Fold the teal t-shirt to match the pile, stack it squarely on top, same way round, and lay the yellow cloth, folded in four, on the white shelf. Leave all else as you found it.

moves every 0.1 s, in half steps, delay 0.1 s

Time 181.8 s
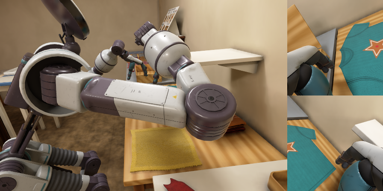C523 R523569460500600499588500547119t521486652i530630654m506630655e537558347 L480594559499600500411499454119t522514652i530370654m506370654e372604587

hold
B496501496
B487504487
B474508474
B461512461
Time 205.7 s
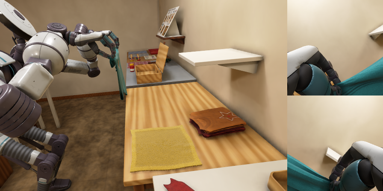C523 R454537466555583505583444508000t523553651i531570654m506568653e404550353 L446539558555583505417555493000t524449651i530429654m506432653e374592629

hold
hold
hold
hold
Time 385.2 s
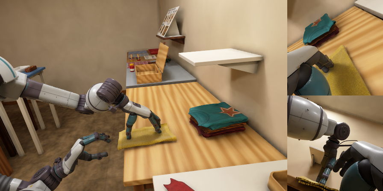C523 R448621398589525539526403503064t521516653i530600655m506600655e397616261 L490619414501600500402501478119t524508652i530366652m506370655e400615491

Li500502501
Lt499500499
hold
hold
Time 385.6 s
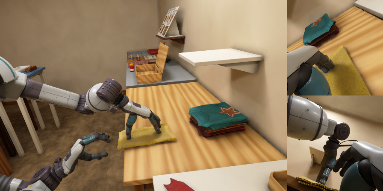C523 R448621398589525539526403503064t521516653i530600655m506600655e397616261 L490619414501600500402501478118t524508652i530370653m506370654e400615491

hold
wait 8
L500498500t499500500
L500496502
L500494502
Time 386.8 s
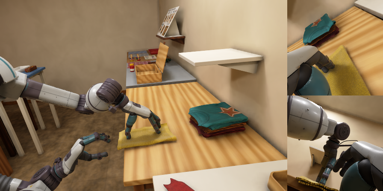C523 R448622398589525539526403503064t521516653i530600655m506600655e397616261 L490619414502600500402501478119t524509651i530370653m506370654e400615491

L500490502
L500488500t498503501
L498488500502500500500t498504501m500499500
L498486500t499504501
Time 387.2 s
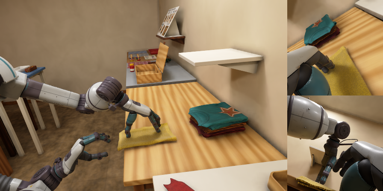C523 R448621398589525539526403503064t521516653i530600655m506600655e397616261 L490617414501600500402501478119t523510651i530370654m505370655e400614491

L500486500
L500486500
L498486502500502500500t500497501i500502501m500502500
L496484502500502496500
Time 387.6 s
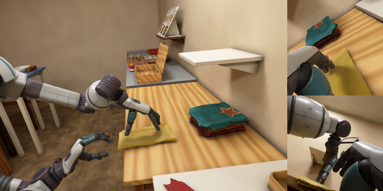C523 R448621398589525539526403503064t521516653i530600655m506600655e397616261 L489615414501600501402502478119t522514652i530370654m505370655e402613490

L492484504498502490500t500496501
L486482506496504484500t500499500i500501500m501500500
L480482508496506480500t500495501i500504501m500502500
L476482512496504478500t499498500i500502500m500501500
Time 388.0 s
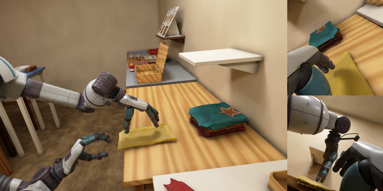C523 R448622398589525539526404503064t521516653i530600655m506600655e397616261 L488611415508600499402508480117t522510653i530373654m506371655e399613493

L470480514496504476500t499496500i500504500m500504500
L464480516496506476500i500504500m500505500e452506548
L462482518496506476500t500497500i500505500m500505500
R500500500 L460486518496506476500t500497500m500505500
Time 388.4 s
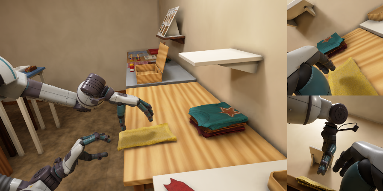C523 R448622398589525539526404503064t521516653i530600655m506600655e397616261 L482606417526597496404525484109t521506653i530378655m506375655e390615502

L458488516496506476500t500496500i500503500m500505500
L458492514496504476500i500503500m500505500
L460496514496504476500t500495501m500501500
L460502510496506474500t500487501i500508501m500504500e424508542
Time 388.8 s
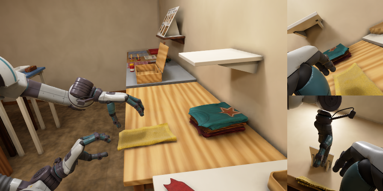C523 R448622398589525539526404503064t521516653i530600655m506600655e397616261 L474603421543590492410542487099t521501653i530383655m506381654e377618512

L458508508498508472500t500497500i500502500m500503500
L454514508498508470500t500499499i500503500m500505500
L454516508498508470500t500502500i500499500m500501500
L454518506498506470500t500491500i500505500m500504500
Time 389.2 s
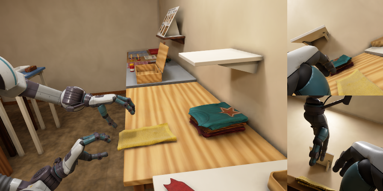C523 R448622398589525539526404503064t521516653i530600655m506600655e397616261 L466603423560579487420559490089t521495654i530387655m506385654e359620520

L456520506498506470500t500498500i500501500e404510522
L458524504498506472500t500498499i500502499m500505500
L462526504500508472500t500499500i500503500m500505500
L468526502500508472500t500497500m500505500
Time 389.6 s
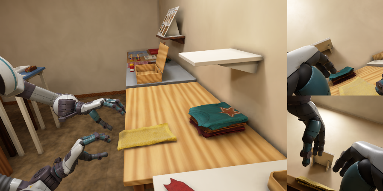C523 R448622398589525539526404503064t521516653i530600655m506600655e397616261 L456606424575564483434575493082t521492653i530389655m506389654e338623525

L474526502498506472500t500496500i500505500m500505500e420522490
L480526500498504476500t500497500m500505500
L484526500500502480500t500496500i500503500m500505500
L486526498502500484500t500496500i500505500m500504500
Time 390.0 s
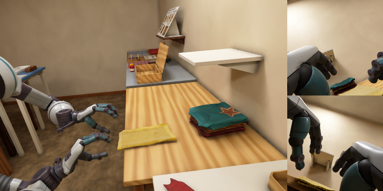C523 R448622398589525539526404503064t521516653i530600655m506600655e397616261 L451610424584550479449586496074t521489653i529394655m506395655e321627524

L488528498502500486500t500495500i500504500m500501500
L490528496500500486500t500501500i501500500m500501500
L490528498500500488500t500501500i500501500
L492526496500502488500t500501500i500501500
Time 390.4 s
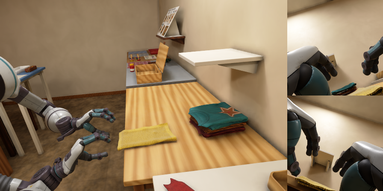C523 R448622398589525539526404503064t521516653i530600655m506600655e397616261 L448615423589539479459591497065t521484653i529399655m506399655e311633518

L494526496500502488500t500499500
L496526494500500490500
L496522494502500490500
L498522496502500492500
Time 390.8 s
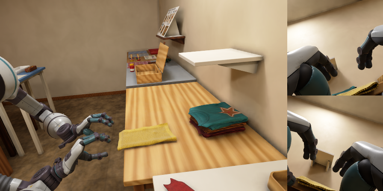C523 R448622398589525539526404503064t521516653i530600655m506600655e397616261 L446621422593530478469595497065t521485653i530399655m506399655e306636514

L498520496500500492500
L500512496
hold
hold
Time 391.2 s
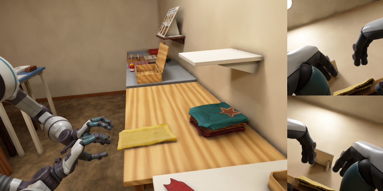C523 R448622398589525539526404503064t521516653i530600655m506600655e397616261 L446624421594525478474597498065t521485653i530399655m506399655e306637512

hold
R502500500 L502500502
R508500500 L506500500
R512500500 L510500500
R512500500 L510500500500502500500
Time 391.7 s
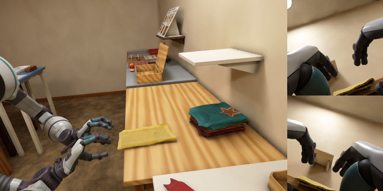C523 R448622398589525539526403503064t521516653i530600655m506600655e397616261 L446624421594525478474597498065t521485653i530399655m506399655e306638512

R510500500 L510498500
R510500500502500498500 L510498498
R512498500 L510500498
R512500500500500500500 L510500500
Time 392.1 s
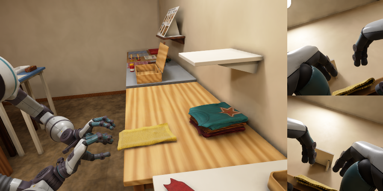C523 R451622398589524539525403502064t521516653i530600655m506600655e397616261 L449624421594525477474597498065t521485653i530399655m506399655e308638512

R512500500 L512500500
R512500498 L512500500
R512500498 L510500500
R510500500e508494502 L510498500
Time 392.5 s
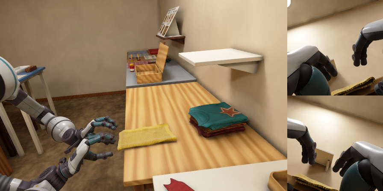C523 R454621398589524539525403502064t521516653i530600655m506600655e398616261 L451624421594525477474597498065t521485653i530399655m506399655e310639511

R510498502e508494504 L512498500
R512498502e506496504 L512500500
R512500500e504498502 L510500500
R510500500e504498502 L510500500
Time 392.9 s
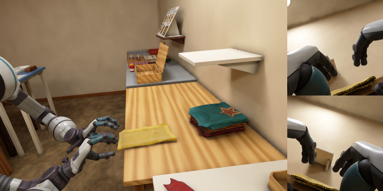C523 R456621398589524539525403502064t521516653i530600655m506600655e399614262 L453624421594525477474597498065t521485653i530399655m506399655e312640510

R510500500e502498502 L510498500
R512500500e504496504 L510498500
R512500500 L512498502
R512498500 L512498502
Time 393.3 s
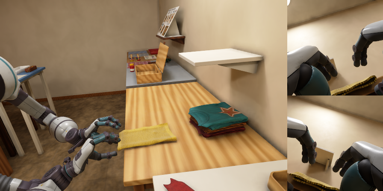C523 R458621398589524539525403502064t521516653i530600655m506600655e400614262 L456624421594525477474597498065t521485653i530399655m506399655e313640510

R512498500 L510498502
R510498502 L510498500
R510498502 L512498500
R512496500 L512498502
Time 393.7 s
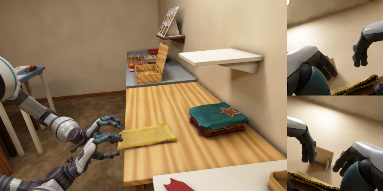C523 R461621398589524539525403502064t521516653i530600655m506600655e401613262 L458623421594525477474597498065t521485653i530399655m506399655e315641509

R512496500 L510496502
R510496500 L510496500
R510496502 L510496500
R510496502 L510496502
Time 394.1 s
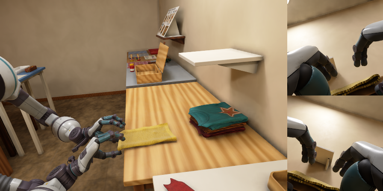C523 R463620398589524539525403502064t521516653i530600655m506600655e401613263 L461623421594525477474597498065t521485653i530399655m506399655e317641508

R510496500 L510496502
R508494500 L510494500
R506492500 L506492500
R504492500 L504492500
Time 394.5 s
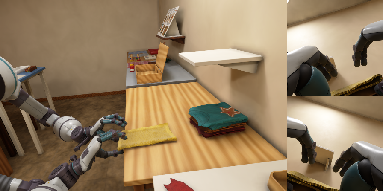C523 R465619399589524539525403502064t521516653i530600655m506600655e402612263 L463622421594525477474597498065t521485653i530399655m506399655e319642508

R504492500e506494502 L502492500
R504490500e506494502 L502490500
R502490500e504496502 L502490500
R500494500e502498502
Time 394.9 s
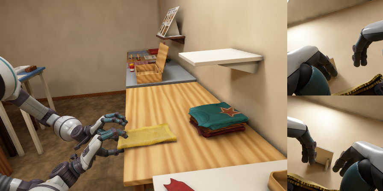C523 R466617399589524539525403502064t521516653i530600655m506600655e403611263 L464620421594525477474597498065t521485653i530399655m506399655e319642508

Re502498502 L500498500
hold
hold
Rt500501500 Lt500497500i500503500m500503500
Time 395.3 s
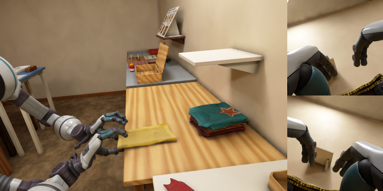C523 R466616399589524539525403502064t521516653i530600655m506600655e403611263 L464619421594525477474597498065t521485653i530399655m506399655e320642508

R498502500t501506500i500497500m500498500 L498502500t500496500m500502500
Rt500502500i500499500 Lt500499500i500501500
R498504500t500505500i500496500m500495500 L498502500t500497500i500503500m500503500
Rt500504500i500495500m500495500 L498504500t500496500i500505500m500505500
Rm500495500 Li500505500m500505500
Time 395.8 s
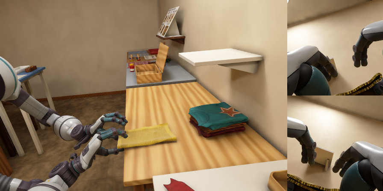C523 R466617399589524539525403502058t521519653i530598655m506598655e403611263 L463619421594525477474597498060t521482653i530402655m506402655e319642508

R500502500t500504500i500495500m500495500 L500502500t500496500i500505500m500505500
R498504500t500504500i500495500m500495500 L500502500t500496500i500506500m500505500
Rt500504500i500495500m500495500 L498504500t500496500i500506500m500505500
R498502500t500504500i500495500m500495500 Lt500496500i500506500m500505500
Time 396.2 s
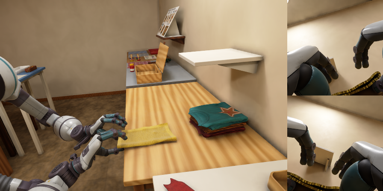C523 R466617399589524539525403502047t521524653i530592655m506591655e403611263 L463620421594525477474597498048t522477653i530409655m506408655e319642508

R500502500t500504500i500495500m500495500 L500502500t500496500i500505500m500505500
R500504500t500504500i500495500m500495500 L500502500t500496500i500505500m500505500
R498504500t500505500i500495500m500495500 L498504498t500495500i500504500m500505500
Rt500505500i500495500m500495500 Lt500495500i500504500m500505500
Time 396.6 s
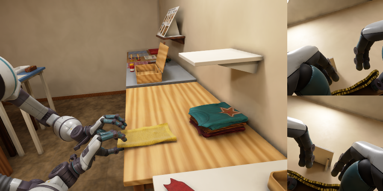C523 R466618399589524539525403502036t522529653i530585655m506585655e403612263 L463620421594525477474597498037t522472653i530416655m506415655e319642508

R498502500t500505500i500495500m500496500 L498502500t500495500i500504500m500505500
Rt500505500i500495500m500495500 Lt500495500i500505500m500505500
R500504500t500505500i500496500m500496500 L500504500t499495500m500504500
R500504500t500505500i500495500m500495500 L500504500t499495500i500504500m500505500
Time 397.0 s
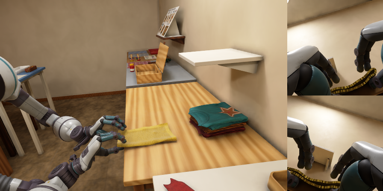C523 R465618399589524539525403502024t522535654i530579655m506579655e402612263 L463621421594525477474597498025t522467654i529421655m506421655e318642508

R498504500t500505500i500496500m500496500 L498504500t500495500i500504500
Rt500506500i500495500m500495500 Lt500494500i500505500m500505500
R498502500t499506500i500496500m500496500 L498502500t500494500i500505500m500504500
R498504500t500506498i500496499m500498499 L500504500t500494500i500505500m500505500
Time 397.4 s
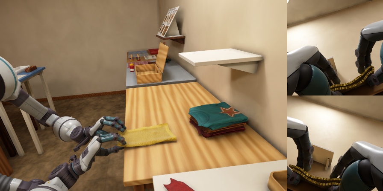C523 R465619399589524539525403502013t522541654i530574655m506574655e402612263 L462622421594525477474597498014t522461654i529426655m506426655e318642508

Rt501515495i500490497m500494498 L500504500t500494500i500506500m500505500
R500504500t502523491i499484494m500491496 L498502500t500494500i500507500m500505500
Rt502522492i499485494 Lt500494499i500507499m500506499
Lt500494499i500508498m500506499
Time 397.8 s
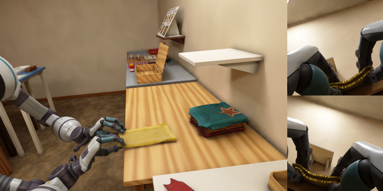C523 R465620399589524539525403502002t522547652i530569654m506569654e402613263 L462622421594525477474597498004t522456654i530431656m506431655e318642508

Lt500496499i500505499m500506500
Lt500494498m500504499
Lt501484495i500511496m500504497
Lt502473491i499517493m500507495
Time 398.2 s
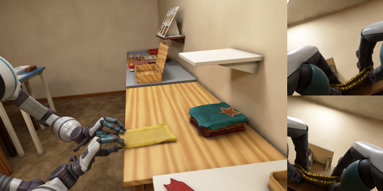C523 R465620399589524539525403502001t522547652i529569654m505568653e402613263 L462622421594525477474597498003t521457655i530433656m506435656e318642508

Lt503468488i499521491m501509495
hold
hold
Li492517493
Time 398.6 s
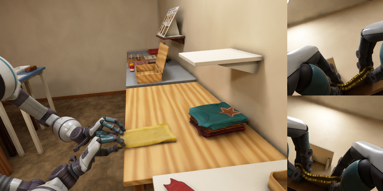C523 R465620399589524539525403502001t522547652i529569654m505568653e402613263 L462622421594525477474597498000t522454654i537437655m506435655e318642508

R500498500
R500494498500502502500 L500496500500502502500
R500490498500502506500 L502490500500502506500i495519492
R500486498500500508500 L502486502500500508500
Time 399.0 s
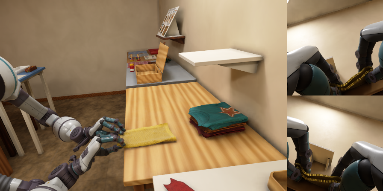C523 R465619399589525539526403502001t522547652i529569654m505568653e402613263 L462622421594525477473596498000t519453654i532436656m507435655e318642508

R502484498500500506500e508486494 L502486502500498508500
R504482498500500506500 L502484502500498508500
R504482498500500508500 L502482502498500508500
R504480498498502510500 L502480502498500508500
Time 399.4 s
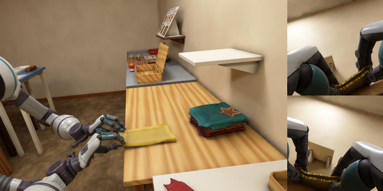C523 R465617399587529539531405502001t522547652i529569654m505568653e403611262 L462619421592531477468595498000t518454654i525434655m506435655e319642508

R504478498498502510500 L504480502500500508500
R504478498500500510500 L504478502500500510500
R504478498500500510500m501494498 L504478504500500510500
R506476498500500512500t502522492 L504476502500500510500
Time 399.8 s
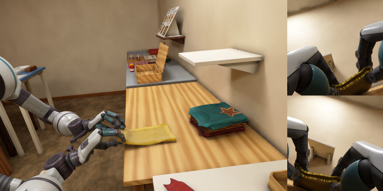C523 R465614399585535538537407503001t522547652i529569654m505568653e404609261 L463616421590536476463593497000t518454654i526434655m506435655e322639512

R508472498498500514500e514476496 L506476502498500514500
R510470500498500518500i500485494e520470498 L510472504498500518500
R512470500498502522500m501494497e522470500 L512470502498500522500
R516468500498502524500 L514470504500500524500
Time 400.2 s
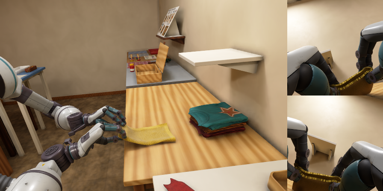C523 R467608399581545538548412504001t522547653i529569654m506568654e407604261 L464611421586545475453588496000t518454654i526435655m506435655e330633518

R518466500498500524500 L516468502500500524500
R520466500498500524500 L518468504498500526500
R522468500498500524500 L520468504498500526500
R522470502498500526500e528456504 L522470504500500526500
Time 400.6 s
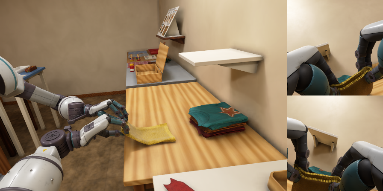C523 R470603399571559537562422505001t523547653i530569654m506568653e412598261 L468605422577559475438578494000t518454654i526435655m506435655e343623524

R524472502498500526500e528454504 L522474504500500526500
R524474502498500524500i499485494e526456506 L522476504498500526500m500509496
R526476502498500524500 L524478504498500526500
R526476502498500526500 L526478506498500526500
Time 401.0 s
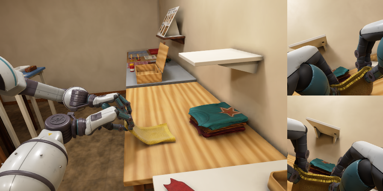C523 R474598400559572536575435506001t522547653i530569654m506568653e417589263 L472600422565572474425565493000t518454654i526435655m506435654e356614527

R528478502498500526500 L528480506498502526500
R530480502498500524500 L528480504498502524500
R532480502498500524500t502523491 L528482504500500524500
R530484502498500524500e522462512 L530484506500500524500e552464494
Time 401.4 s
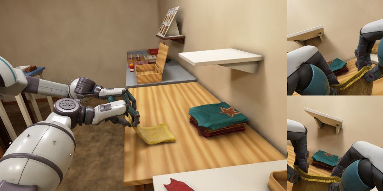C523 R480594401545582535586450507001t522547653i530568654m506567653e422582265 L477597423550582473414550493000t517454654i526435655m506436654e367607527

R530486502498500524500e520462512 L530486506498500524500e550464494
R530490504498500524500e518470514 L530490506498500524500
R530492504498500522500e516476514 L528494506498500524500
R530494502500500520500e514480514 L528496504498500520500
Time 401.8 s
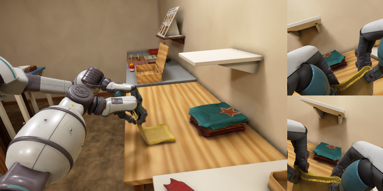C523 R485592401530589533594466508001t522547653i530568654m506567653e426575267 L483594424535589472406534492000t517455654i526435655m506436654e378600525

R528498502500500518500e512484512 L526498504500500516500
R528498502498500516500m500494498 L526500504500500516500
R526500502498500514500 L526500504500500516500
R526500502500502514500 L524502504500500514500
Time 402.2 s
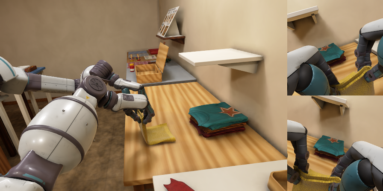C523 R491592402517593533597479509000t522547653i530568654m506567653e429571271 L488594424523593471403521492000t517455654i526435655m506436654e385597522

R526502502500500514500 L524502504498500514500
R524502502498500514500 L524504504498500514500
R524504502498500512500 L522502504500500512500
R522504502500500512500 L520504506500500512500
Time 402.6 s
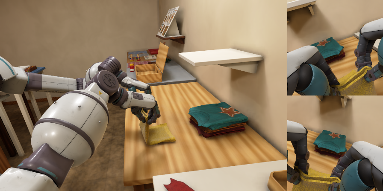C523 R495592403507595532599490508000t522547653i530568654m506566653e431570274 L493595425512595470401510492000t517455654i526435655m506436654e390595518

R520504502500500512500 L520506504500500512500
R520504502498500510500 L520506502500500510500
R518506500498500508500e508490512 L518506502500500508500
R516506500500500508500e506490508 L516506502498500508500
